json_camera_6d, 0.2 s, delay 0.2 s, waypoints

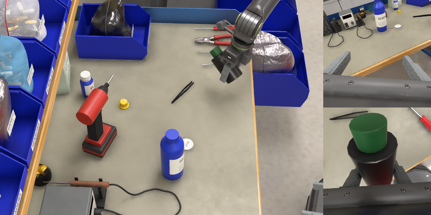R 221 -111 1760, -19 67 72, 63 -48 61, 58. L 392 241 1401, -87 -7 48, 45 -49 75, 110. Camera 1387, -2 -64 -77
{"right": {"position": [0.221, -0.111, 1.760], "rotation": [-0.755, -0.567, 0.329, 0.628, -0.481, 0.612], "gripper": 0.058}, "left": {"position": [0.392, 0.241, 1.401], "rotation": [-0.187, -0.869, -0.459, 0.451, -0.491, 0.745], "gripper": 0.110}}

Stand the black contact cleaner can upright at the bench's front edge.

{"right": {"position": [0.223, -0.104, 1.770], "rotation": [-0.764, -0.643, 0.049, 0.497, -0.539, 0.680], "gripper": 0.048}, "left": {"position": [0.392, 0.241, 1.401], "rotation": [-0.186, -0.869, -0.459, 0.451, -0.490, 0.746], "gripper": 0.110}}
